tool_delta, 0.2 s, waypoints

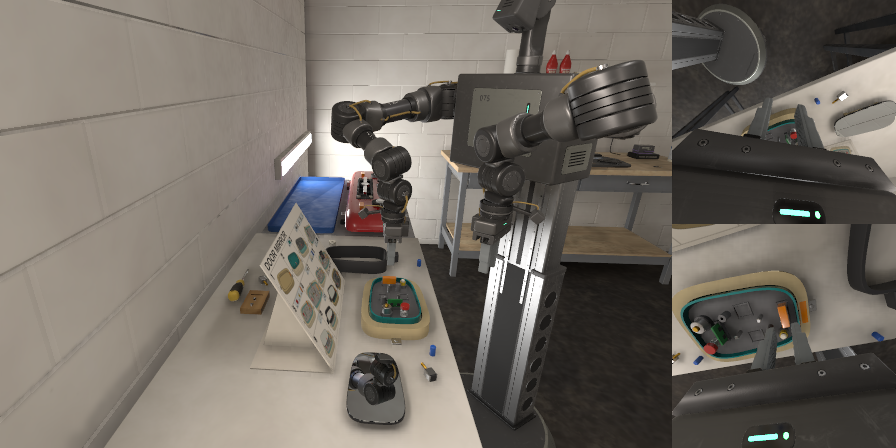R 161 503 1046, 0 100 0, 7 0 100, 22. L 355 413 830, 0 100 -1, -66 -1 -75, 32. Base. Camera 625, 0 35 94, 100 0 0

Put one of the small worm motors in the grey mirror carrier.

R500500490499500500500 L500500500 B500500500
